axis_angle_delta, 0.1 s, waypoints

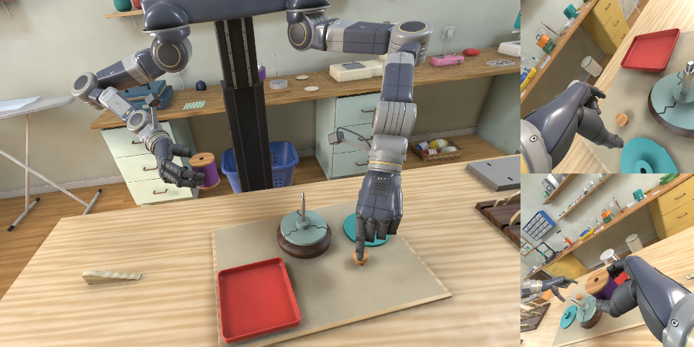R 443 -177 210, 37 86 -34, 92 -40 0, 46, tips 16 16 124, 24 77 125, 6 77 125, -10 43 56, -22 41 51. L 636 126 99, 0 -1 -100, -80 59 0, 63, tips 15 6 124, 15 -101 125, 6 -44 74, -10 -40 66, -21 -39 60. Base. Camera 979 -119 542, -82 11 -57, 20 97 -11

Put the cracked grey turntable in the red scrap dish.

right position: 0.0 0.0 0.0; rotation: -0.08 0.95 -0.31 0.3; gripper: 3.2; thumb: 0.3 4.4 -1.6; index: -0.2 -2.4 -0.6; middle: 0.0 -2.2 -0.8; ring: 0.0 0.0 0.0; little: 0.0 0.0 0.0
left position: -2.3 -0.9 0.3; rotation: -0.53 0.01 0.85 13.2; gripper: 3.5; thumb: 0.0 -1.8 0.0; index: 0.0 1.9 0.1; middle: 0.0 0.0 0.0; ring: 0.0 0.0 0.0; little: 0.0 0.0 0.0
base: 0.0 0.0 0.0
